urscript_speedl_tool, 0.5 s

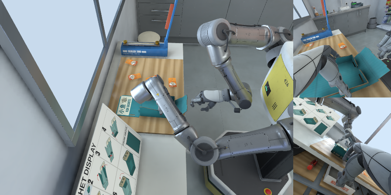R 239 889 676, -46 88 6, -88 -47 10, 26, tips 15 21 122, 17 80 124, 6 47 81, -11 44 72. L 63 865 701, 39 92 -5, -9 -2 -100, 82, tips 8 18 130, 15 -113 134, 7 -47 81, -11 -43 71. Base. Camera 932, -2 76 65, 100 3 0

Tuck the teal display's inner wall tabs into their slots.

speedl(in_tool([-0.002, 0.161, 0.022, 0.00, -0.01, 0.01]), a=5) # right
rq_move(225) # right
set_thumb([0.003, 0.018, -0.002]) # right
set_index([0.003, -0.017, -0.004]) # right
set_middle([-0.001, 0.000, -0.002]) # right
set_ring([0.000, 0.000, -0.002]) # right
speedl(in_tool([0.000, 0.000, 0.000, 0.00, 0.00, 0.00]), a=5) # left
rq_move(92) # left
set_thumb([0.002, -0.013, 0.002]) # left
set_index([0.002, 0.001, -0.001]) # left
set_middle([0.000, 0.000, 0.000]) # left
set_ring([0.000, 0.000, 0.000]) # left
set_base([0.000, 0.000, 0.000])
